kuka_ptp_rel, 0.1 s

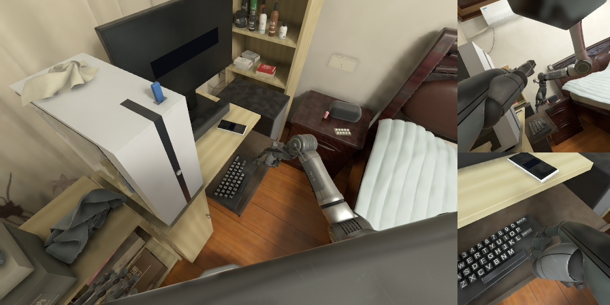R joints 11 18 93 -143 82 -158, 556 -266 704, -30 48 -83, 93 -6 -37, 0, tips 39 93 112, 34 131 144, 6 48 76, -12 44 70, -26 45 65. L joints -50 35 128 121 -55 -95, 154 234 855, 24 -68 -70, -44 57 -70, 30, tips 66 -124 88, 31 -167 120, 5 -176 129, -21 -173 116, -47 -143 106. Torso joints 748. Head -13 53. Camera 124 -16 1470, 59 -13 -80, -22 -98 0

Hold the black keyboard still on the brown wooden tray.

L: PTP_REL {A1 2.18, A2 -4.00, A3 -3.38, A4 -1.50, A5 -2.25, A6 -1.71}
L: GRIP(32.2)
